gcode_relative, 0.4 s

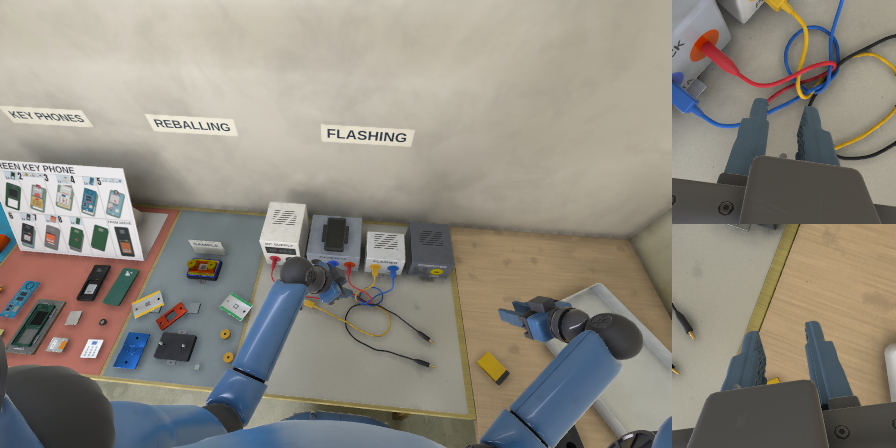R 418 -385 161, 48 28 -83, 50 -87 0, 34. L 477 19 83, 28 -45 -85, -86 -51 -1, 26. Base. Camera 103 7 896, 59 5 -81, 9 -100 0

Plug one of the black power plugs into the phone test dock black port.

T2 G91 G1 X-30.5 Y-97.3 Z-0.1 A-1.6 B-0.8 C-26.7 S29.0
